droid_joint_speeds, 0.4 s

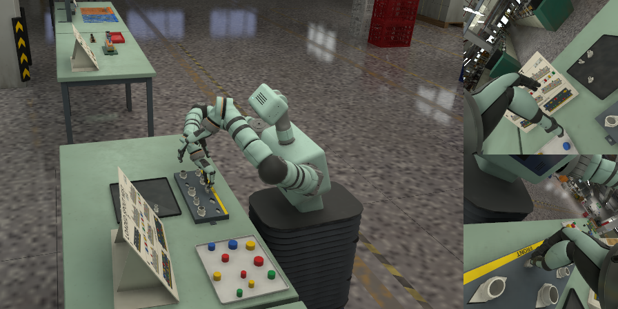R joints 97 72 -70 123 145 -71 -33, 403 -94 52, -1 3 -100, -44 90 3, 1, tips 13 31 105, 18 40 104, 3 49 105. L joints 131 66 -64 104 132 -122 109, 522 121 302, 0 0 -100, -100 0 0, 81, tips 13 10 103, 18 -89 104, 3 -90 105. Torso joints 115. Base. Camera 909 1563 1056, -31 -84 -44, -95 32 4

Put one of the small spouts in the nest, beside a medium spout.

[-0.07, -0.01, -0.01, 0.00, -0.04, 0.03, -0.05, 1.00, 0.000, 0.000, 0.000, 0.000, 0.000, 0.000, 0.000, 0.000, 0.000, 0.00, 0.00, 0.00, 0.00, 0.00, 0.00, 0.00, 0.00, 0.000, 0.000, 0.000, 0.000, 0.000, 0.000, 0.000, 0.000, 0.000, 0.000, 0.000, 0.000, 0.000]
